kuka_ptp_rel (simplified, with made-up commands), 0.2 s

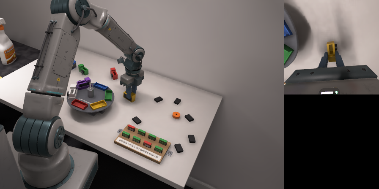R joints -6 40 -30 103 28 44 -100, 554 -143 35, 0 0 -100, 88 -47 0, 23. Torso joints 486. Camera -363 -355 759, 78 14 -61, 23 -97 8

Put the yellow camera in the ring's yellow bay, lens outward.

PTP_REL {A1 -2.06, A2 -1.62, A3 -2.88, A4 -0.08, A5 0.18, A6 2.49, A7 0.75}
GRIP(14.0)
SET_torso({t1 -1.1})
